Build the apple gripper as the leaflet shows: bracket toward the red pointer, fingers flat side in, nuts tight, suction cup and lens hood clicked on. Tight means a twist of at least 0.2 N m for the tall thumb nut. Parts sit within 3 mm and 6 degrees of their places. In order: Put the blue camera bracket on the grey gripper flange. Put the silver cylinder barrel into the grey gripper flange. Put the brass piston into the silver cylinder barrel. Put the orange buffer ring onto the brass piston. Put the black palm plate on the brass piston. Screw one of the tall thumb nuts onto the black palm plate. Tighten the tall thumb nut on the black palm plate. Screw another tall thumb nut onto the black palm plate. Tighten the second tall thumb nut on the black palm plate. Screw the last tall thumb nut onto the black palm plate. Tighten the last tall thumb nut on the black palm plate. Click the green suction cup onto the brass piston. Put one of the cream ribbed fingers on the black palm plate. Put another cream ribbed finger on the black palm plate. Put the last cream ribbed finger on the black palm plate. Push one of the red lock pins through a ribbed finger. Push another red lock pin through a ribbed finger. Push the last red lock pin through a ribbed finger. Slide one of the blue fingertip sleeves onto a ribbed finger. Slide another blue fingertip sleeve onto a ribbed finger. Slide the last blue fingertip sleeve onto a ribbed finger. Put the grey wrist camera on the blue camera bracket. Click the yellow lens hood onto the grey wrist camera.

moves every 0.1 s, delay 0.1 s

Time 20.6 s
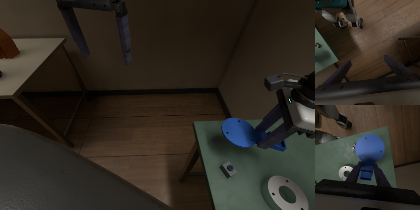C549 R580596302500600501534499594047e620525239 L463554342500600500405500530128e399510311

B500500482
B500500474
L501500500 B500500467
R501500500 B500500460
B500500453
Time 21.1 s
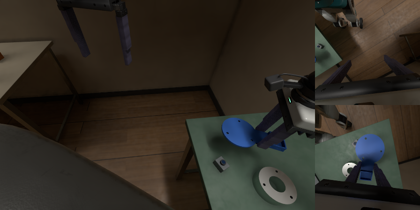C549 R580596302500600501534499594047e620525239 L463554342500600500405500530128e399510311

B500500447
B500500442
R500499499 B500500436
L501500500 B500500431
R501500499500501500500 B500500428
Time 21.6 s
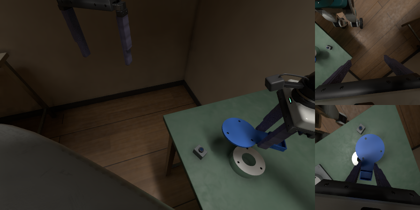C549 R580596302500600501534499594047e621525235 L463554342500600500405500530128e402509314

B500500425
R500500500 B500500422
B500500420
B500500419
B500500419
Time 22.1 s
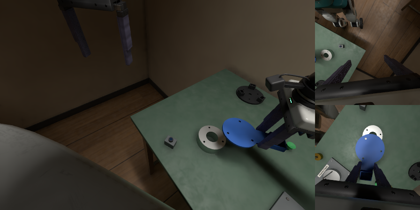C549 R580596302500600501535499594047e621525234 L464554343500600500405500530128e403509314

B500500419
B500500419
B500500421
B500500424
B500500427
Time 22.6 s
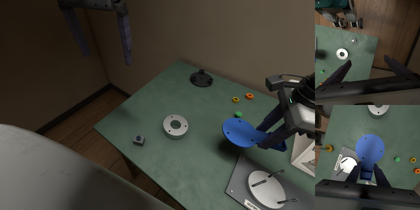C549 R580596302500600501535499594047e621525238 L464554343500600499405500530128e400509311

B500500430
B500500434
B500500440
B500500446
L499500500 B500500451
